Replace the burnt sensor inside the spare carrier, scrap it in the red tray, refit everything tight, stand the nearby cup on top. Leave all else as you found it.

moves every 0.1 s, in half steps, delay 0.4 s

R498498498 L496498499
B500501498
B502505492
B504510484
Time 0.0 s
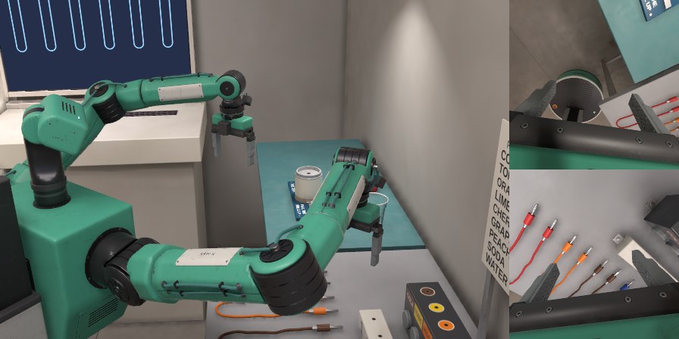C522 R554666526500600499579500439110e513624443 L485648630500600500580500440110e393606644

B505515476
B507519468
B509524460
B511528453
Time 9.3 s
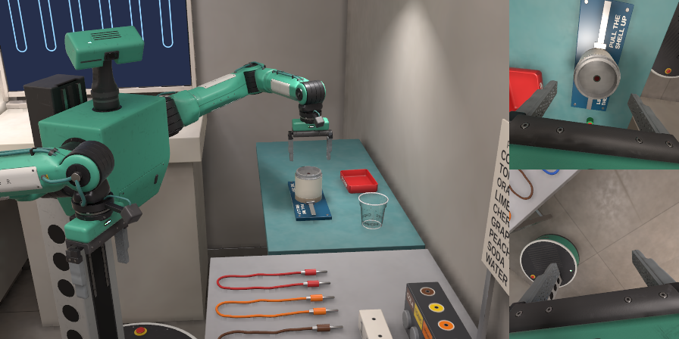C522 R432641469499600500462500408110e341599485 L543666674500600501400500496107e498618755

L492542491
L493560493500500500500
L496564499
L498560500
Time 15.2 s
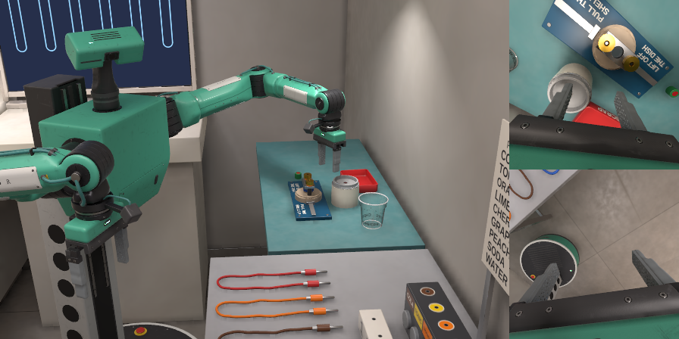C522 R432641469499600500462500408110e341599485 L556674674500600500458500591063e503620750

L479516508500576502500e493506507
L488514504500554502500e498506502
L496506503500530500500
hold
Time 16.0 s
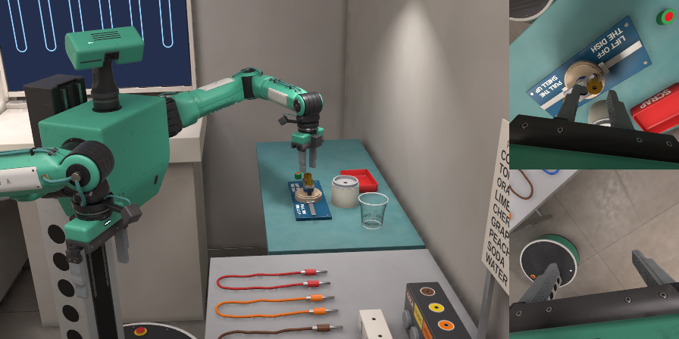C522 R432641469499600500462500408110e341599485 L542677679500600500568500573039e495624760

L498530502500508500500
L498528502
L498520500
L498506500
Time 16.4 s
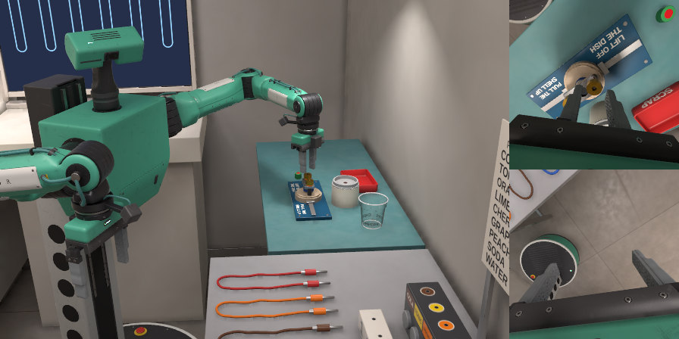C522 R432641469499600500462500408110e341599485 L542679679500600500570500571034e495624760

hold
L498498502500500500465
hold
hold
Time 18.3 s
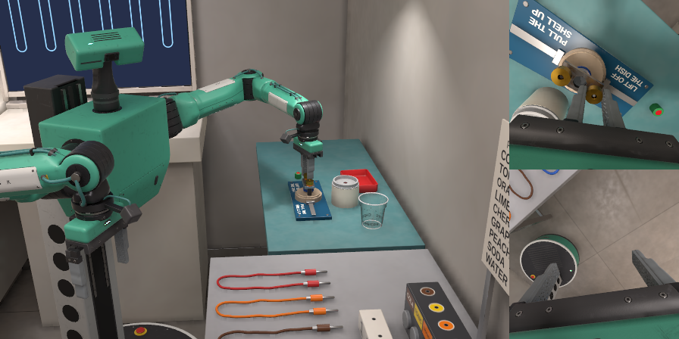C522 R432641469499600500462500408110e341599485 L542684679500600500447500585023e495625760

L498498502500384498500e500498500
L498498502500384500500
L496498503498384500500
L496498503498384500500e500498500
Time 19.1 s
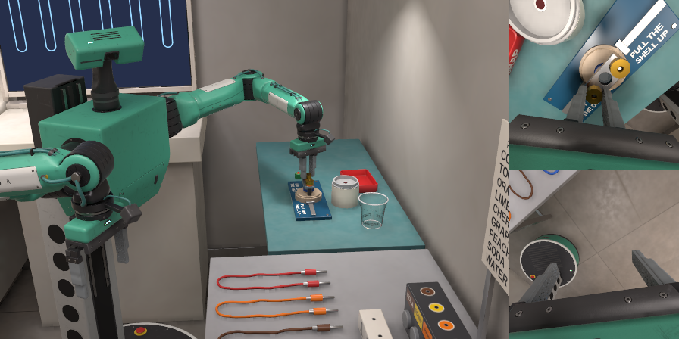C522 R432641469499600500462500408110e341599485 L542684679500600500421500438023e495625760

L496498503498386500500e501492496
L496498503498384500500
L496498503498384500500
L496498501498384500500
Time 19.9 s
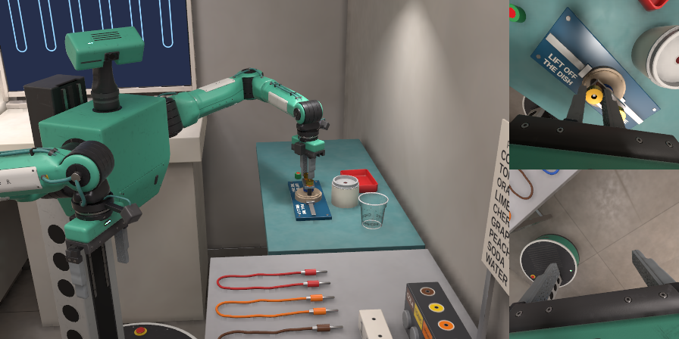C522 R432641469499600500462500408110e341599485 L542684680500600500569500428023e495624760

hold
hold
L498498502500546500510
L498498502500592500509
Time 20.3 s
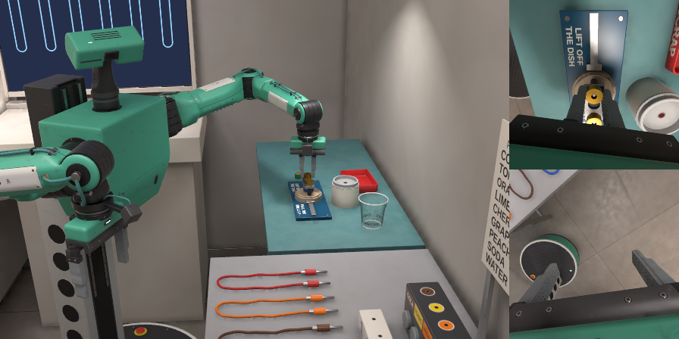C522 R432641469499600500462500408110e341599485 L542684680500600500600500490023e495624760

L498498500500614500500e502496498
L498498500500616500500
L498498500500616500500
L498498502500614500500
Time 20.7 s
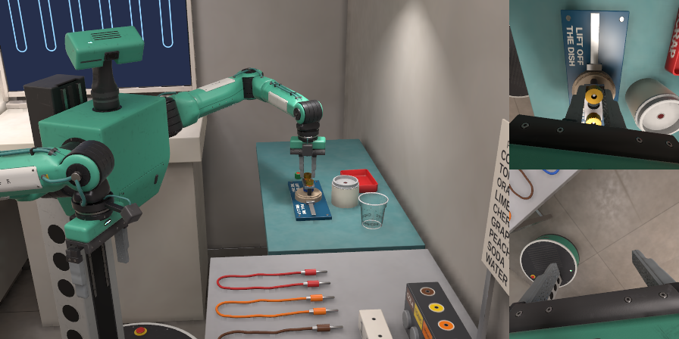C522 R432641469499600500462500408110e341599485 L542684680500600500598500480033e495624760

L498500502500614500500e502496498
L498498502500616500500
L498498500500616500500
L498498500500616500500
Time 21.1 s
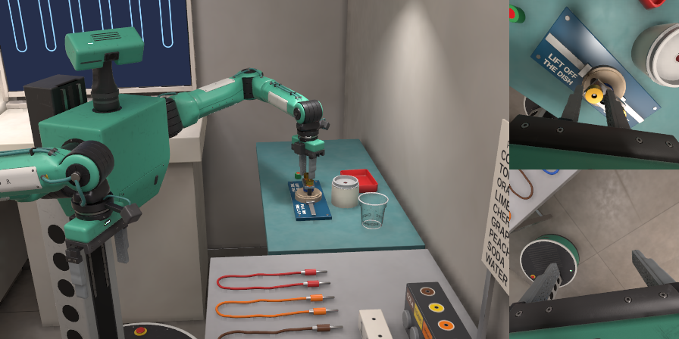C522 R432641469499600500462500408110e341599485 L542683679500600500551500414032e495624760

L498500502500614498500e503498495
L500498502500614498500
L498498502500616498500
L498500502502616500500
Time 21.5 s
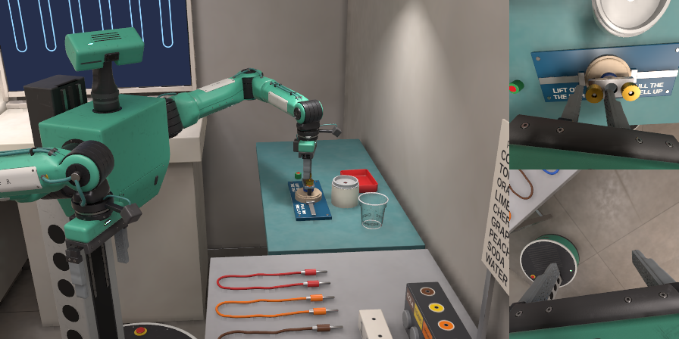C522 R432641469499600500462500408110e341599485 L542683679499600500471500404032e495625760

L498498500502616500500e504500497
L498498500500614500500
L498498500500614500500
L498500502500616500500e502498498
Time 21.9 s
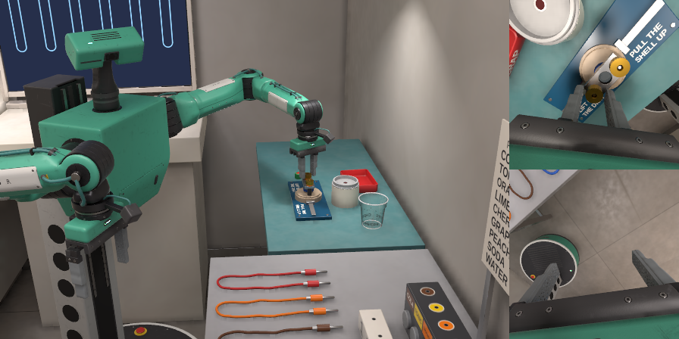C522 R432641469499600500462500408110e341599485 L542684680500600500410500457032e495625760

L500498500500616500500
L500498500500616498500
L498500500500614498500
L498500502500614500500e500496500
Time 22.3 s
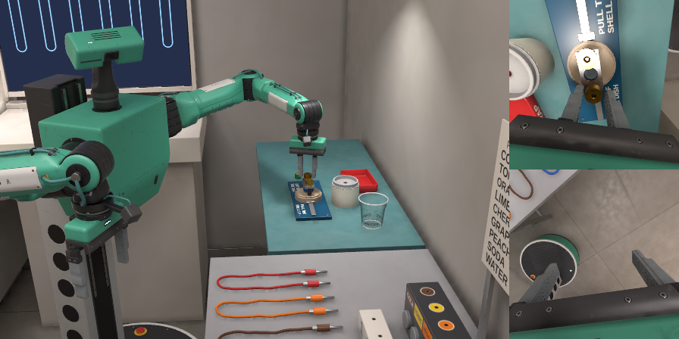C522 R432641469499600500462500408110e341599485 L542684680500600500407500538032e495626760

L498498502500616500500
L498496500500616500500
L496500501500616500500
L498500502500600498481
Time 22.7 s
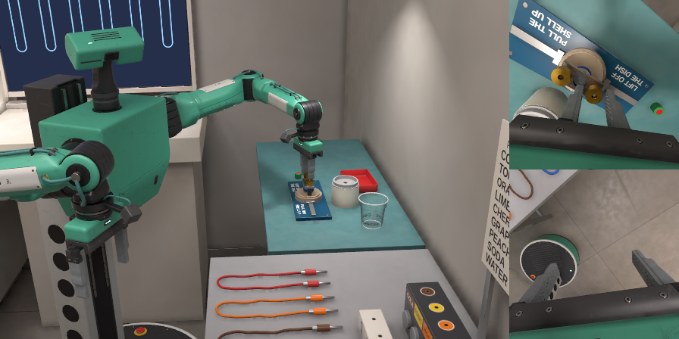C522 R432641469499600500462500408110e341599485 L542684679500600500466500594032e495626760

L498498502500522498500e500498500
L498498502500438500500
L498498500500394500500
L498498502500384500500e503494495
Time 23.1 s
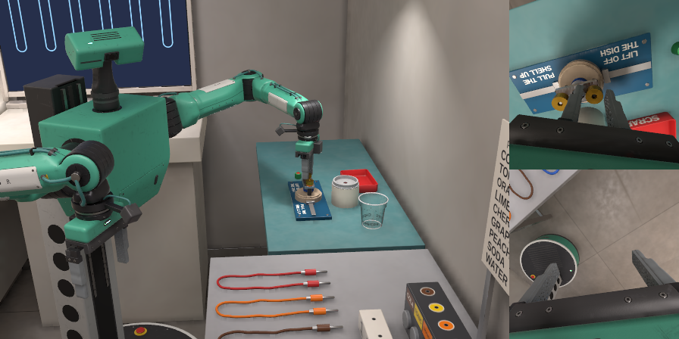C522 R432641469499600500462500408110e341599485 L542684679500600500548500588032e495626760

L498498502500384500500
L498498502500384500500
L498498502498384500500
L498498502498384500500e502496498
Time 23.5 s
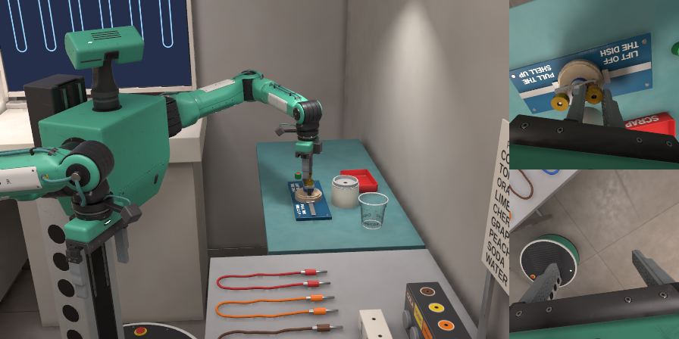C522 R432641469499600500462500408110e341599485 L542684680500600500527500596023e495626760

L498498502500384500500
L498498502500386500500
L498496502500386500500e502494498
L498496502500384500500
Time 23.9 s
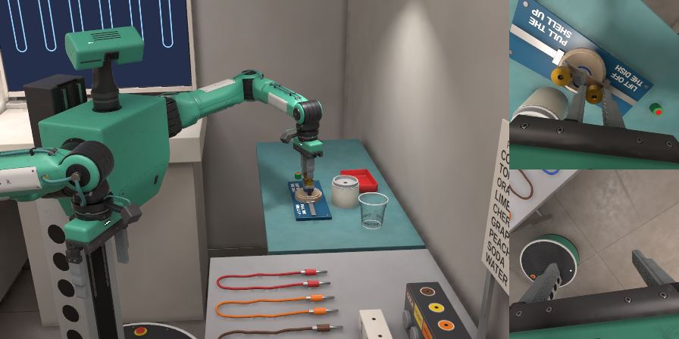C522 R432641469499600500462500408110e341599485 L542684679500600500447500585023e495626760

L498496502500384500500
L498496502500384500500
L496496503500384500500e500494500
L496496503500384500500
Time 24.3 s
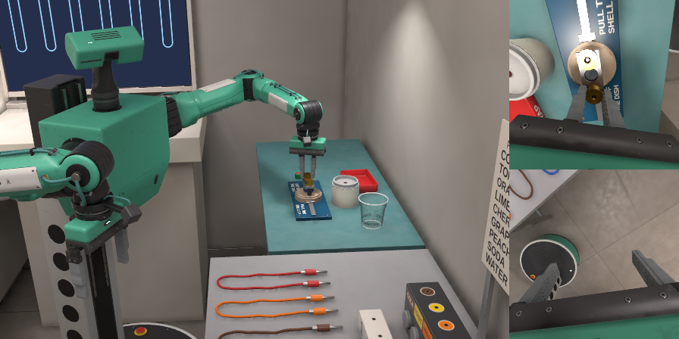C522 R432641469499600500462500408110e341599485 L542684679500600501402500518023e495625759

L496496503500386500500
L496496503500386500500
L496496503500384500500e500494500
L496496503500384500500
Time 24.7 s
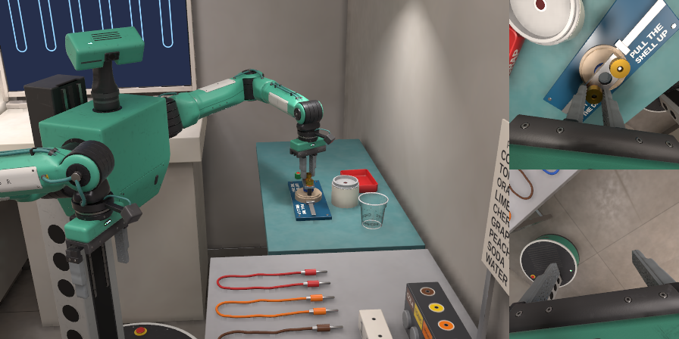C522 R432641469499600500462500408110e341599485 L542684679500600500421500438023e495625759

L496496503500384500500
L496496503500384500500
L496496501500386498500e500494500
L496496501500386498500
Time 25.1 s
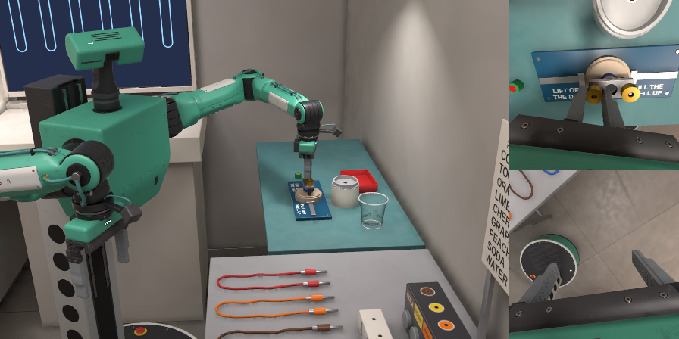C522 R432641469499600500462500408110e341599485 L542684679499600500493500400023e495624759

L496496501498384500500
L496496501498392500500
L498496500498432500500
L498496500500474500500
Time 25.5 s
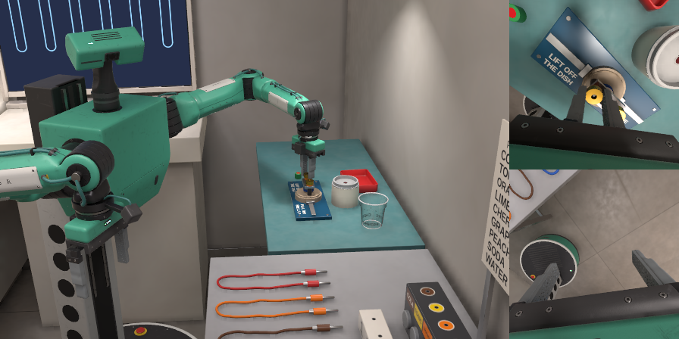C522 R432641469499600500462500408110e341599485 L542683680500600500569500428023e495624760

hold
hold
hold
hold
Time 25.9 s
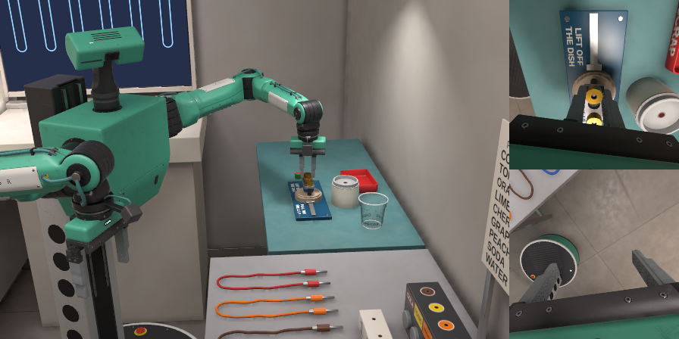C522 R432641469499600500462500408110e341599485 L542683680500600500599500490023e495625760

hold
L496494501
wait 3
L498494500500546500510e502490498
L498494500500592500509
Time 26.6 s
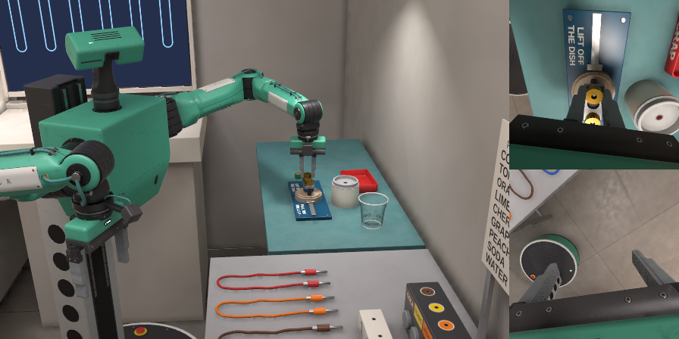C522 R432641469499600500462500408110e341599485 L542683680500600500600500492023e495625760

L496496501500614500500
L498500500500616500500
L498502502500616500500
L498500502502614500500e504500497
L498498502502614500500
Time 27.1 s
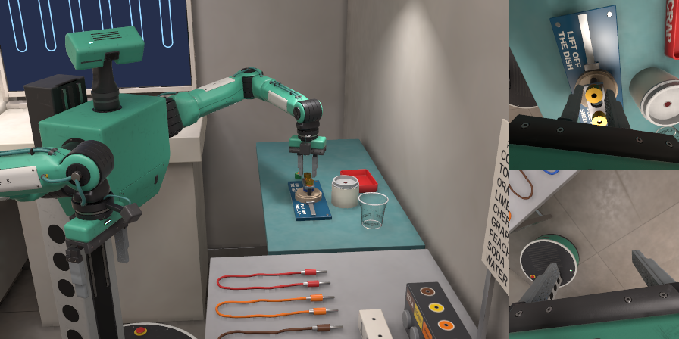C522 R432641469499600500462500408110e341599485 L542683679500600500592500461032e495623760

L498498500500616500500e503494495
L498500500500616500500
L500498500500616500500
L498498502500614500500
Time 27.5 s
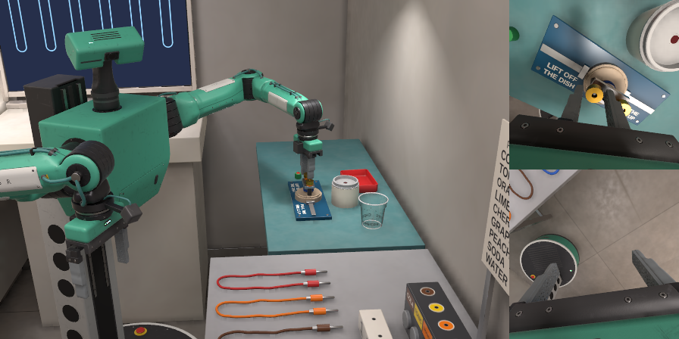C522 R432641469499600500462500408110e341599485 L542683680500600500533500406032e495625760

L498498502500614500500e502496498
L498500502502616500500
L498498500502616498500
L498498500500616500500
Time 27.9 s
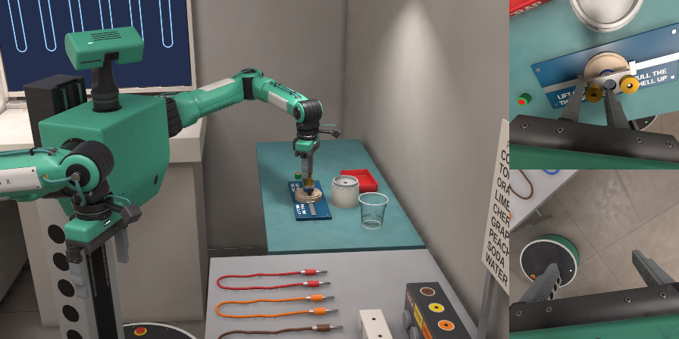C522 R432641469499600500462500408110e341599485 L542683679500600500452500412032e495625760

L498498502500616500500e502498498
L498500502500614500500
L498498500500614500500
L498500500500616500500
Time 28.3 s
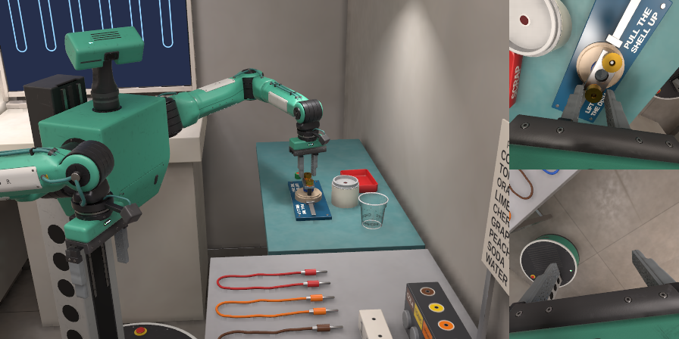C522 R432641469499600500462500408110e341599485 L542683679500600501403500477032e495625759

L500498502500616500500e502498498
L498498502500614500500
L498498500500614498500
L498500500500616498500
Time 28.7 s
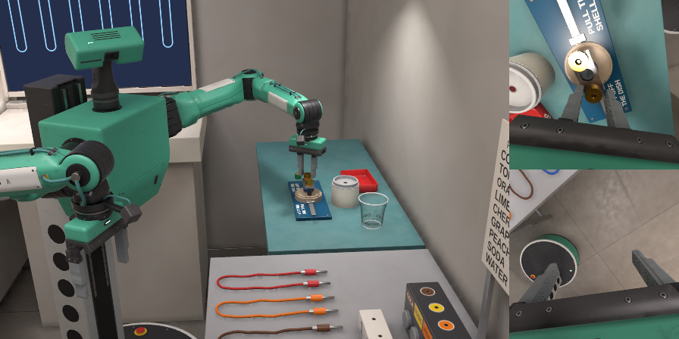C522 R432641469499600500462500408110e341599485 L541683679500600500417500556032e495625760

L498498502500616500500e502496498
L498498502500616500500
L498498500500600500481
L498500500500522500500
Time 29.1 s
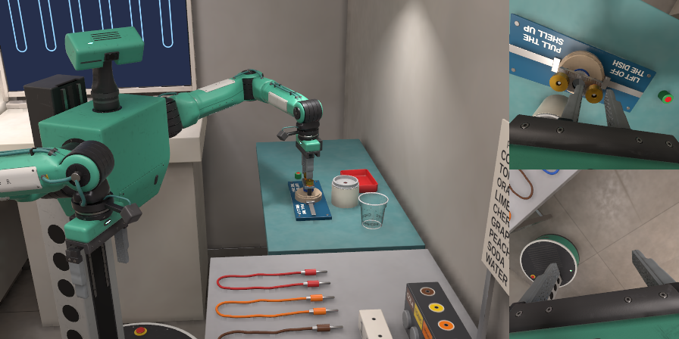C522 R432641469499600500462500408110e341599485 L542683679500600500486500599032e495626760

L498498500500438500500
L498498500500394500500e502492498
L498498500500384500500
L498498500500384500500
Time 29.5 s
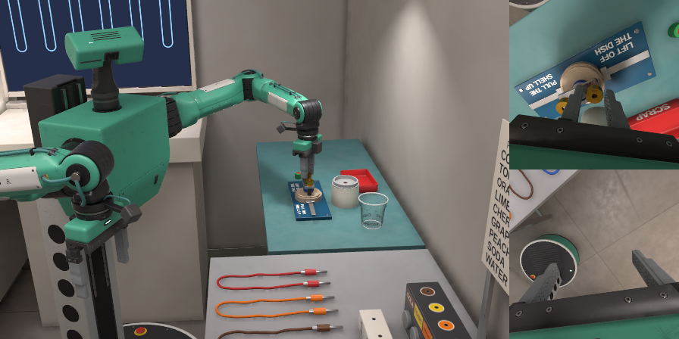C522 R432641469499600500462500408110e341599485 L542683679500600500562500579025e495626760

L498498500500384500500
L498498500500384498500
L498498502500384498500e502494498
L498498502498386500500
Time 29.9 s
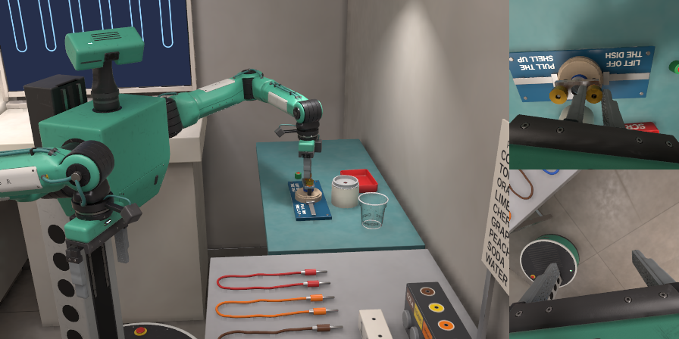C522 R432641469499600500462500408110e341599485 L542683679500600500506500600023e495625760

L498498502498386500500
L498498502498384500500
L498498502500384500500e502494498
L498498502500384500500
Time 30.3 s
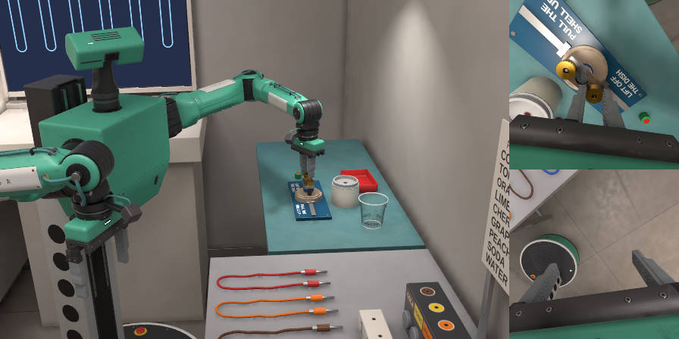C522 R432641469499600500462500408110e341599485 L542683679500600501430500572023e495625759

L496498503500384500500
L496498503500384500500
L496498503500386500500e502494498
L496498503500386500500
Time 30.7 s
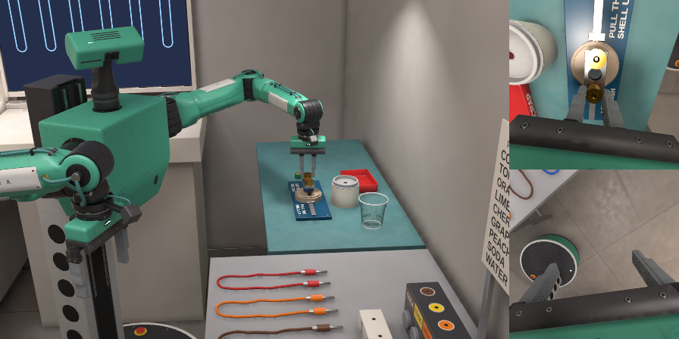C522 R432641469499600500462500408110e341599485 L542683679500600500400500497023e495625759

L496498501500384500500
L496498501500384500500
L496498501500384500500e502494498
L496498501500386500500
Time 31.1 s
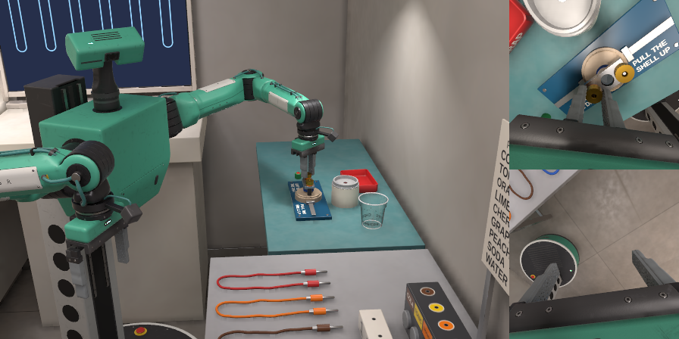C522 R432641469499600500462500408110e341599485 L542683679500600500436500424023e495625759

L496498501500386500500
L496498501500384500500
L496498501500384500500e502496498
L496498501500386500500
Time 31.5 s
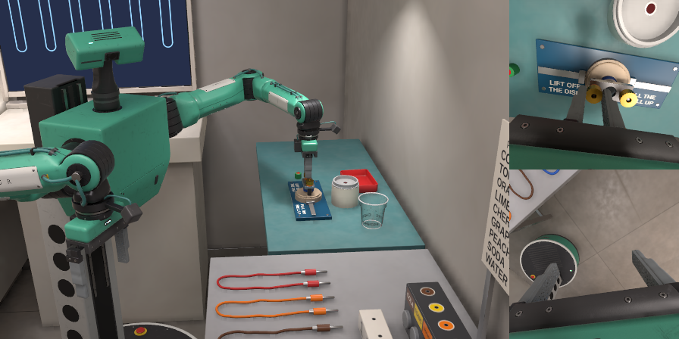C522 R432641469499600500462500408110e341599485 L542683679500600500514500401023e495624759

L496498501500392500500
L496498501500430500500
hold
hold
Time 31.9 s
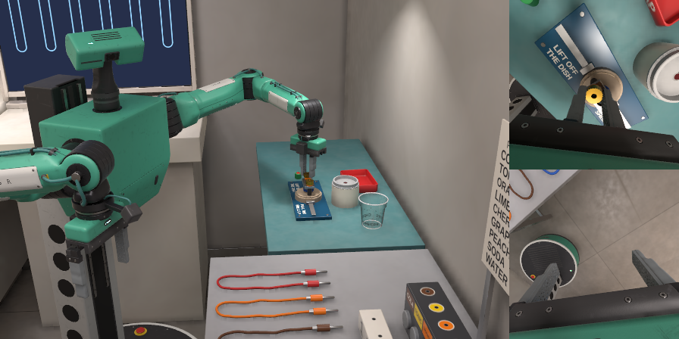C522 R432641469499600500462500408110e341599485 L542683680500600500583500444023e495624760

hold
L498498500500546500510e502492498
L498498498500594500509
L498498500500616500500
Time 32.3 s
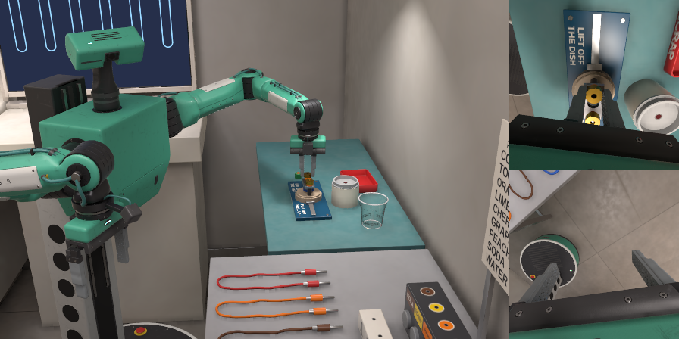C522 R432641469499600500462500408110e341599485 L542683680500600500600500492023e495624760

L498500502500616500500
L498498502500614500500e502498498
L498498500500614500500
L498498500500616500500
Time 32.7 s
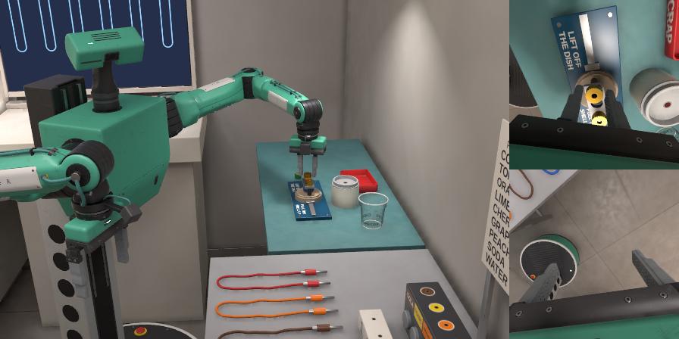C522 R432641469499600500462500408110e341599485 L542683679500600500592500461033e495623760

L498500502500616500500
L498500502500616500500e502496498
L498498502500616500500
L498498500500614500500
